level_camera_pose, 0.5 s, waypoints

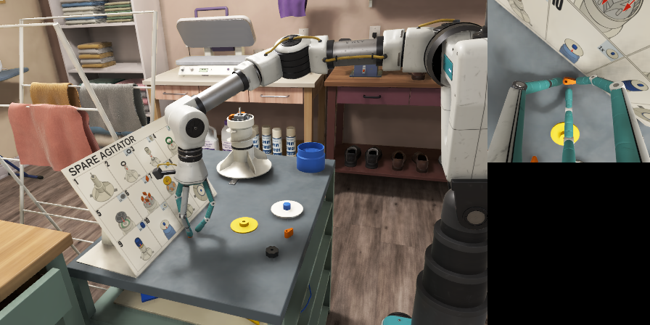R -174 565 859, -8 100 -3, 24 5 97, 23, tips 0 -20 200, 20 12 200, -10 6 199. Base. Camera 586, -3 41 91, 100 7 0
R457641465492600497524505597023t500500500i500500500m500500500 B500500500

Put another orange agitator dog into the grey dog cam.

R457641465492600497524505597016t500503499i497498499m508495499
